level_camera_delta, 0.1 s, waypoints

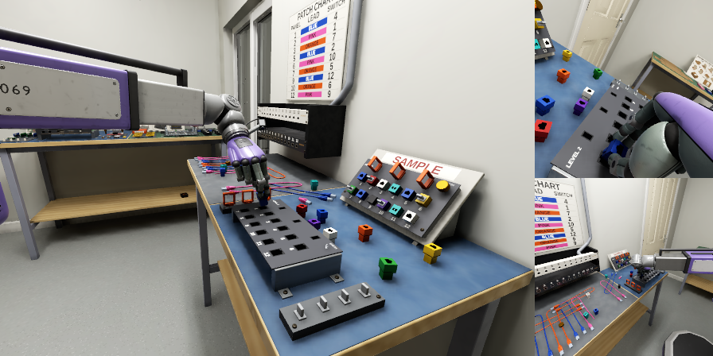R -10 200 553, 22 97 -9, 35 -17 -92, 14, tips 15 32 122, 23 61 123, 6 60 123, -8 29 64, -17 31 56. Base. Camera 285, 0 29 96, 100 -2 0

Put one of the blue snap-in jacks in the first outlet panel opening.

R498507498498498501487t502518494i499493498m499490495r500500499l500500501
